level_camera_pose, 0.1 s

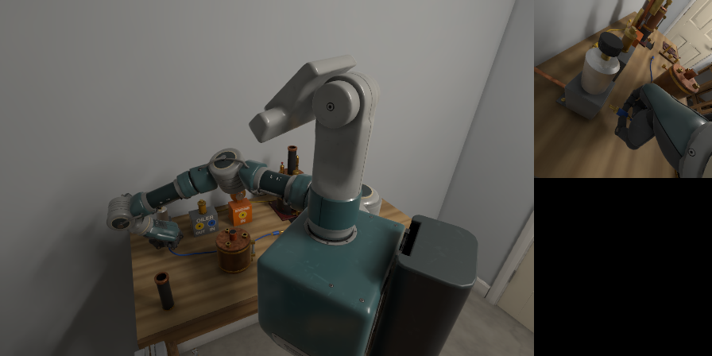R -319 670 727, -6 99 10, 90 1 44, 0, tips 19 36 105, 19 58 107, 7 45 63, -10 43 56, -22 42 51. Base. Camera 701, 0 49 87, 100 0 0
R420667432494599510590501544000t500500500i500500500m500500500r500500500l500500500 B500500500

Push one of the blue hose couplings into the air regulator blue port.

R420667434494599510589501545000t504525482i506473478
